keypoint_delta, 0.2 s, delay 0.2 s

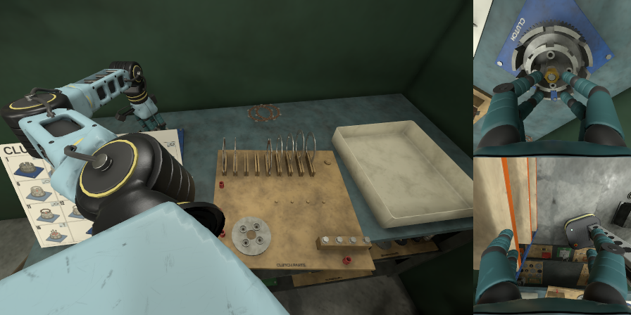R 448 371 -391, 0 100 0, -98 0 -21, 112, tips 19 -66 131, 19 66 131, -19 66 131, -19 -66 131. L -297 544 600, 6 100 5, -74 1 67, 27, tips 18 22 131, 19 -21 131, -19 -22 131, -19 22 131. Base. Head 59 49. Camera 643, 0 76 65, 100 0 0

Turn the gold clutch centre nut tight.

R500500500t500500500i500500500m500500500r500500500 L490500500478501457484501555t500495500i500505500m500505500r500495500 B500500500 E499500
